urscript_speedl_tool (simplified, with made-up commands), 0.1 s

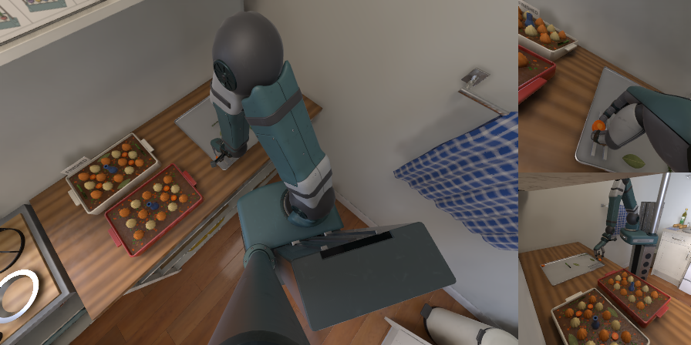R -188 715 357, -17 98 -12, -54 0 84, 10, tips 15 28 124, 15 63 126, 7 44 67. Base. Camera 790, 0 93 36, 100 0 0

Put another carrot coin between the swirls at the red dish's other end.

speedl(in_tool([0.163, -0.003, -0.112, 0.10, 0.07, -0.16]), a=5)
rq_move(255)
set_thumb([0.000, 0.000, 0.000])
set_index([0.000, 0.000, 0.000])
set_middle([0.000, 0.000, 0.000])
set_base([0.000, 0.000, 0.00])
